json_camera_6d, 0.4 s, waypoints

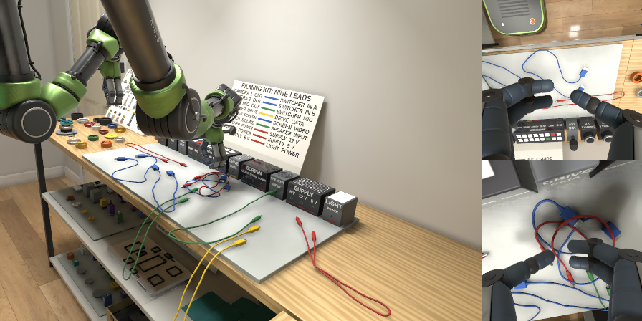R -95 21 1106, -5 95 31, 58 28 -76, 16, tips 0 -17 130, 12 16 131, -12 16 131. L -407 -174 1076, -8 94 32, -56 -31 77, 20, tips 0 19 130, 12 -18 131, -12 -18 131. Base. Camera 447, 7 -94 -33
{"right": {"position": [-0.095, 0.021, 1.106], "rotation": [0.812, -0.144, 0.566, 0.582, 0.276, -0.765], "gripper": 0.016, "thumb": [0.000, -0.017, 0.130], "index": [0.012, 0.016, 0.131], "middle": [-0.012, 0.016, 0.131]}, "left": {"position": [-0.407, -0.174, 1.076], "rotation": [-0.826, 0.121, -0.550, -0.558, -0.309, 0.770], "gripper": 0.020, "thumb": [0.000, 0.019, 0.130], "index": [0.012, -0.018, 0.131], "middle": [-0.012, -0.018, 0.131]}, "base": [0.000, 0.000, 0.000]}

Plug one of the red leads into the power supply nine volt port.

{"right": {"position": [-0.103, 0.020, 1.114], "rotation": [0.886, -0.089, 0.454, 0.457, 0.320, -0.830], "gripper": 0.016, "thumb": [0.000, -0.017, 0.130], "index": [0.012, 0.015, 0.130], "middle": [-0.012, 0.015, 0.130]}, "left": {"position": [-0.407, -0.174, 1.076], "rotation": [-0.826, 0.121, -0.550, -0.558, -0.309, 0.770], "gripper": 0.021, "thumb": [0.000, 0.020, 0.129], "index": [0.012, -0.018, 0.130], "middle": [-0.012, -0.018, 0.130]}, "base": [0.000, 0.000, 0.000]}
